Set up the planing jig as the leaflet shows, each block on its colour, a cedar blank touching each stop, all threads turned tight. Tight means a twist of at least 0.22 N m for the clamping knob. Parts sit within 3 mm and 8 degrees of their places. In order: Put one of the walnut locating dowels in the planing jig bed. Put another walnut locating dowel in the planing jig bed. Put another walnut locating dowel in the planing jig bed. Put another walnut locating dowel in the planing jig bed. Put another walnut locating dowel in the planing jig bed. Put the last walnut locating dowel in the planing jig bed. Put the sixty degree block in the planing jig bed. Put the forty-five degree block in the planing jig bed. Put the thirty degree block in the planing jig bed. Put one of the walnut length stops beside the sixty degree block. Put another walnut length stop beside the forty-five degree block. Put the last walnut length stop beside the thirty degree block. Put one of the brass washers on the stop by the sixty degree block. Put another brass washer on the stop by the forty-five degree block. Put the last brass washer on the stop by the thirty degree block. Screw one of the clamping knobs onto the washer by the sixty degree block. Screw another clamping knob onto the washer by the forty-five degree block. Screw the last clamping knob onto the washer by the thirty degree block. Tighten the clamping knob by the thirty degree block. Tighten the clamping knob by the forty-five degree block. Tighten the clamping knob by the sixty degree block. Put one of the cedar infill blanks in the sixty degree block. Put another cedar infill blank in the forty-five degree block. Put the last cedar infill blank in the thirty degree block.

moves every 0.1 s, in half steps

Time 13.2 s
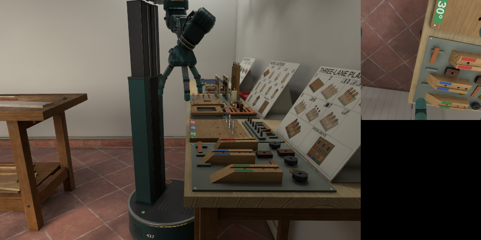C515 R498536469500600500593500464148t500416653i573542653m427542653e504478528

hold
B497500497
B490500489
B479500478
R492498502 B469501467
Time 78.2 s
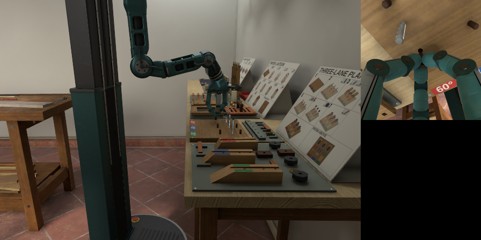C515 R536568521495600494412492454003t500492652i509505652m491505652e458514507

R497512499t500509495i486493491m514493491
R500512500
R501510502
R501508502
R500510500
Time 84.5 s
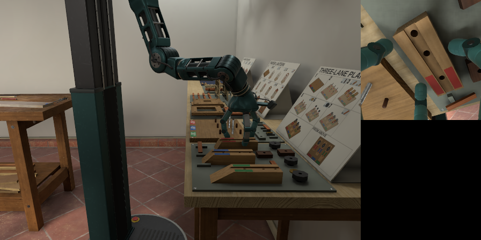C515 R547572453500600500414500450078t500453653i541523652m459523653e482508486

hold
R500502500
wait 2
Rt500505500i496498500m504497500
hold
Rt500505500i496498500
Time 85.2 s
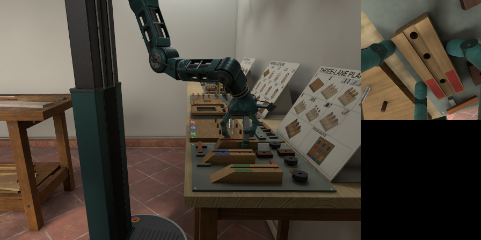C515 R547573453500600500414500450071t500457653i538522652m463522653e482508486

Rt500505500i496498500m505497500
Rt500505500i496498500
Rt500505500i496498500m505497500
Rt500505500i501500500m505497500
Rt500505500m505497500
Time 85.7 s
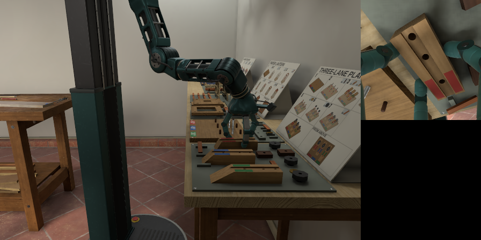C515 R547573453500600500414500450060t500463653i536521653m469518653e482508486

Rt500506500m505497500
Rt500506500m505497500
Rt500506500m505497500
Rt500501500m505497500
Rt500499500m506497500
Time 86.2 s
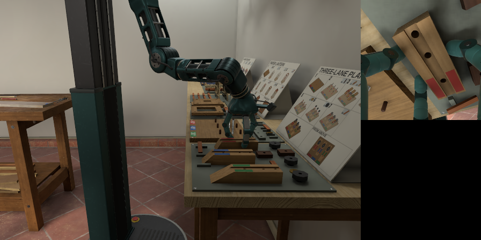C515 R547573453500600500414500450053t500470653i538522653m474515653e482508486

Rm506497500
Rm506496499
Ri499500500m507496499
Rt500502499i498499499m504498498
Rt500506498i493496498m507496496
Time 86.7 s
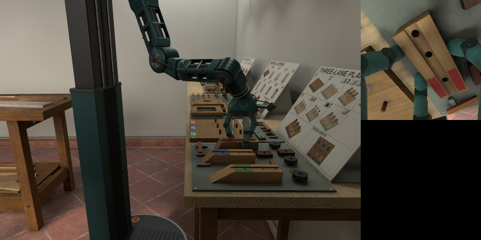C515 R547573453500600500414500450050t500469652i539523652m479512653e482508486

Rt500509497i488493497m511494494
Ri488493498
Rm509495496
hold
hold
hold
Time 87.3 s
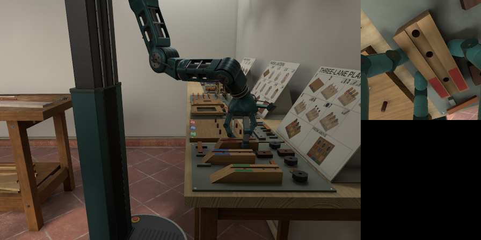C515 R547574453500600500414500450044t500476651i539522652m482511651e482508486

R500488500t500507497i481489495m513492493
R499472503t500514494i473484491m521488488
R498456512m521488488
R500444526500502500500i472484491
R500440552498502501500t500507497
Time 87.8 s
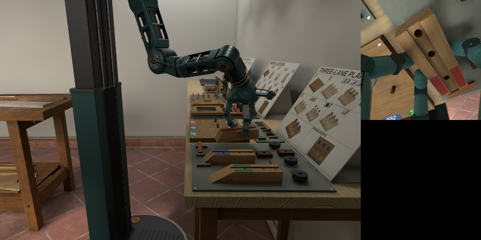C515 R547563457500600500413500451037t500483648i540523653m486508650e480509488

R499442576499502503500
R500454593499502503500
R501466600499502503500
R497476601501502502500
R498482603501504502500
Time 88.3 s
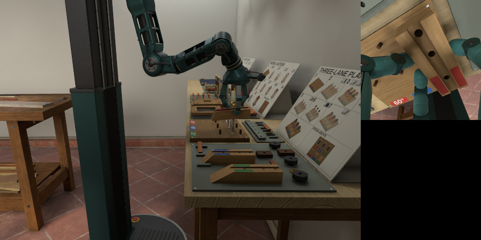C515 R546553483498600498412498452037t500483648i540523653m486508650e474512500

R500488602
R500492604498502501500
R498496605
R498500605501502502500
R500504598501502502500
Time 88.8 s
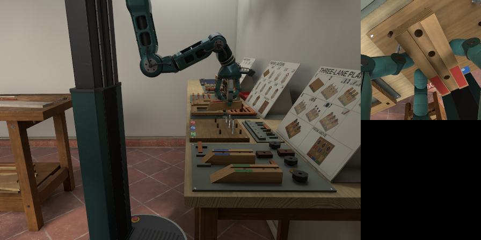C515 R545551512497600497411496455037t500483648i540523653m486508650e469514507

R500510587501502502500
R499514565500502500500
R499514544
R498510520
hold
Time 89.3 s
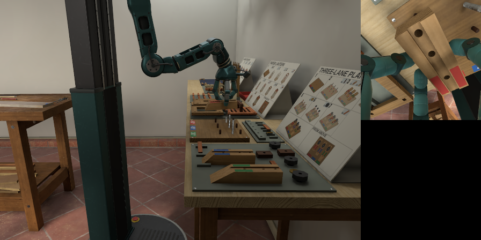C515 R545555525497600497411496456037t500483648i540523653m486508650e468514509

hold
hold
R502504504497498508500
R502506506492498512500
R504506505
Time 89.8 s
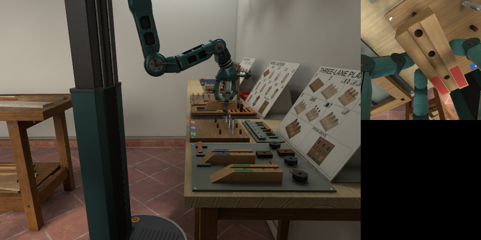C515 R545556525492599493411490455037t500483648i540523653m486508650e471513510

R501506502499500503500
R500506500
R499506498
R499506498
R500506500
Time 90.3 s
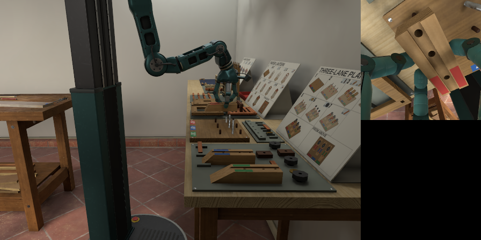C515 R545558525491599493411489455037t500483648i540523653m486508650e471513510

R500504500
hold
R500500500
hold
R500502500
R500512500
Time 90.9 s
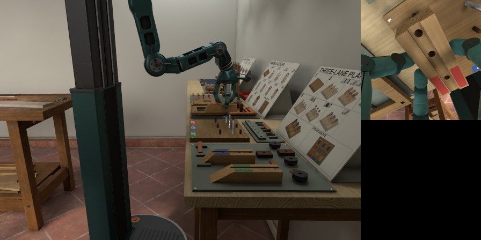C515 R545558525491599494411489455036t500484648i541523653m486508650e471513510

R500524500
R500528500
R500524500
R500520500
R500514500
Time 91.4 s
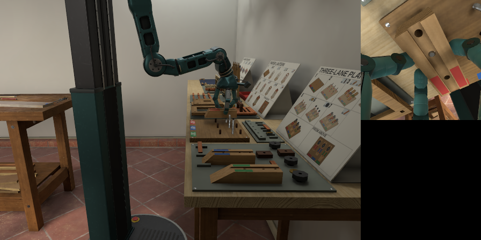C515 R545565525491599493411489455036t500484648i541523653m486508650e470513510

R500510500
R500508500
R500510500
R500510500
R500510500
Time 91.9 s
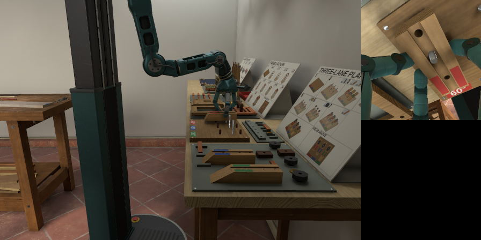C515 R545568525491599493411489455036t500484648i541523653m486508650e470513510

R500512500
R500512500
R500508500
R500506500
R500504500
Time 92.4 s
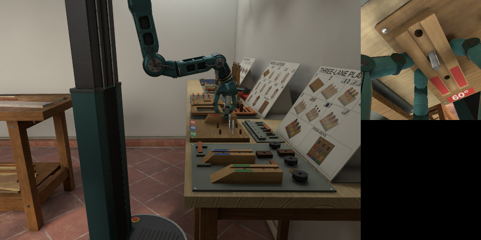C515 R545571525491599493411489455036t500484648i541523653m486508650e470513510

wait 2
R500500500m516491490
Rt500497501i477487494m507496496
Rt500481504i490494498m488507502
Rt500471505i499500500m474515503
Rt500472504i501500500m472516503
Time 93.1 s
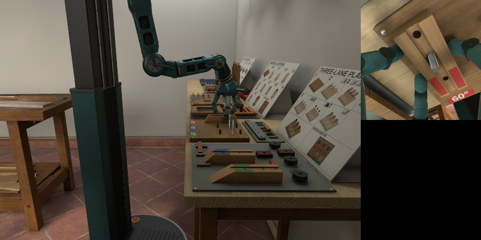C515 R545571525491599493411489455062t500462652i540523653m472516652e470513509

Rt500484501m478513501
Rt500495500m491505500
Rm499501500
hold
hold
R500496500
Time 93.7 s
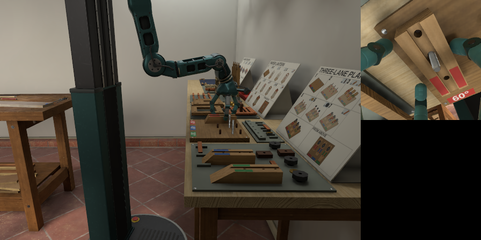C515 R545571525491599493411489455079t500452653i542524653m459524653e470513510

R500480500
R500462494
R498448470i499499499
R494444444501500497500i499500500
R491454421
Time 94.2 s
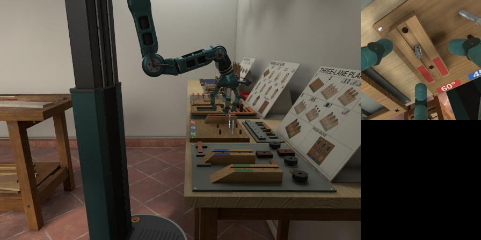C515 R545560519493600494411491455078t500452653i541523652m459524653e469514508

R491470406502500499500
R490484400502500499500
R490492400501500497500
R490498400
R490500400499502498500
